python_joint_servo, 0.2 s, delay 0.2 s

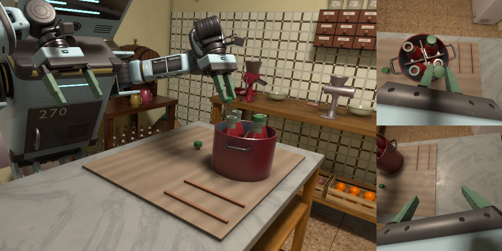R joints 141 40 -75 124 -94 90 65, 471 -109 241, 54 20 -82, 34 -94 0, 105. L joints 137 44 -80 90 -98 89 42, 633 257 236, 50 -3 -87, -6 -100 0, 28. Torso joints 353. Base. Camera 1127 -397 393, -67 68 -30, 70 72 6
right.servo_j([2.454, 0.699, -1.306, 2.157, -1.638, 1.567, 1.137])
right.gripper.move(0.105)
left.servo_j([2.393, 0.768, -1.401, 1.573, -1.718, 1.548, 0.736])
left.gripper.move(0.028)
torso.move(0.353)
base.move(0.000, 0.000, 0.000)

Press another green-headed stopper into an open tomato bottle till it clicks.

right.servo_j([2.455, 0.698, -1.305, 2.157, -1.637, 1.568, 1.138])
left.servo_j([2.352, 0.742, -1.425, 1.518, -1.756, 1.486, 0.710])
left.gripper.move(0.001)
